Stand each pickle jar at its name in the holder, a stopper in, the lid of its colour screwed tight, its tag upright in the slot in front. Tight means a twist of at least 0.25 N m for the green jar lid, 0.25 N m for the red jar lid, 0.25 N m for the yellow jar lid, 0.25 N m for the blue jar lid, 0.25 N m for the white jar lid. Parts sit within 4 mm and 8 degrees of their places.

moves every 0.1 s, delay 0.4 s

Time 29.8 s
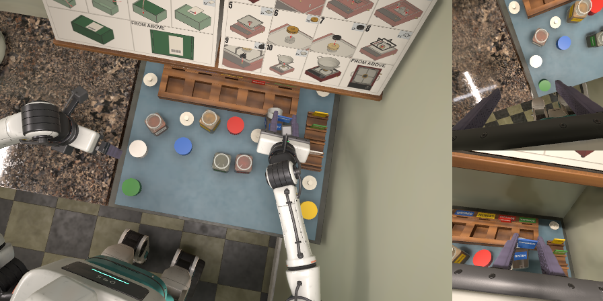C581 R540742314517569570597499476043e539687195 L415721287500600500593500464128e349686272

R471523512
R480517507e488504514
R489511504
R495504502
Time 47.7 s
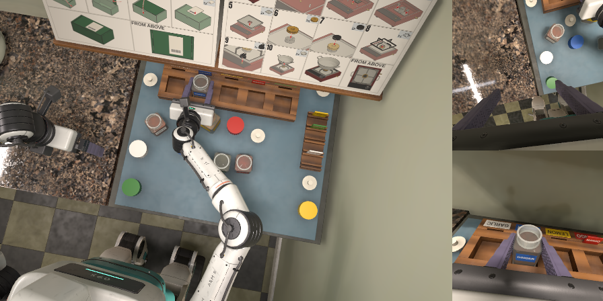C581 R483768348515554583598500482056e511703234 L403721286500600500597500474128e339687264

R501500499504501499500
R501500499503501499500
R500500499502500500500
hold
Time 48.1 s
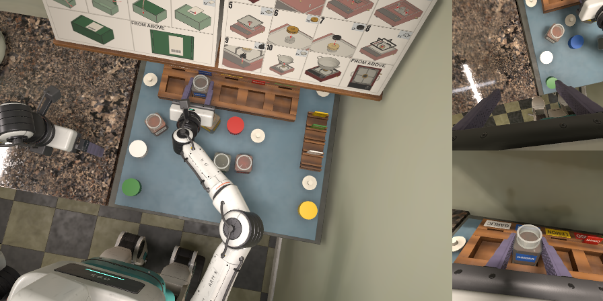C581 R483768347516551585598500482056e511703234 L403721286500600500596500474128e339686264

R500501500
hold
hold
R500501500500500500514
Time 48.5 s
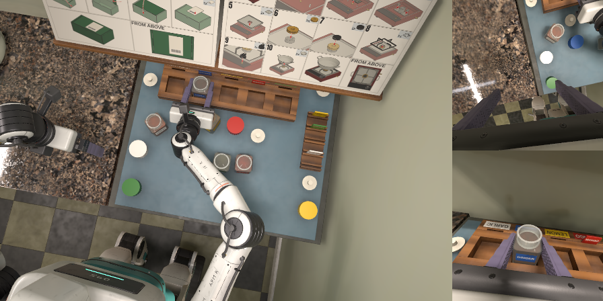C581 R483768347516548586598500482056e512704234 L403721286500600500596500474128e339686264

R500501500500500500512
hold
hold
hold
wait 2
